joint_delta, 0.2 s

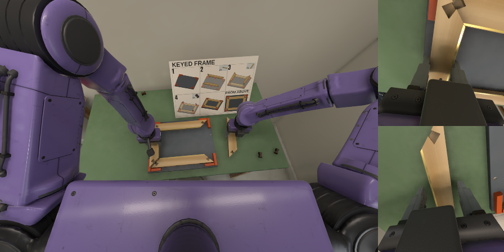R joints 117 37 24 120 -81 -44 -94, 387 -228 41, 0 0 -100, 7 100 0, 62. L joints 131 -12 10 128 -1 -2 23, 338 171 49, -1 0 -100, 9 -100 0, 41. Torso joints 834. Base. Head 0 64. Camera 112 0 708, 44 0 -90, 0 -100 0

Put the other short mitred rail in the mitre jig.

R461483498478454527530500 L471492495485497516497490 B500500500
